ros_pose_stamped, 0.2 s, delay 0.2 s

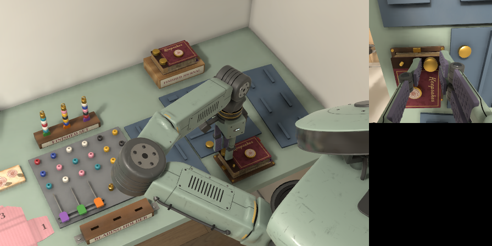R 555 -203 56, 0 0 -100, 92 -40 0, 28. Base. Camera -27 692 1328, 42 -52 -74, -76 -64 2
pose: {position: {x: 0.5547, y: -0.2026, z: 0.0558}, orientation: {x: -0.838, y: -0.546, z: -0.001, w: 0.002}}
gripper: {position: 0.0279}
base: {forward: 0.0000, left: 0.0000, turn_left: 0.000}

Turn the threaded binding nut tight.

pose: {position: {x: 0.5543, y: -0.2027, z: 0.0559}, orientation: {x: -0.954, y: -0.301, z: -0.001, w: 0.002}}
gripper: {position: 0.0140}
base: {forward: -0.0001, left: 0.0002, turn_left: 0.000}
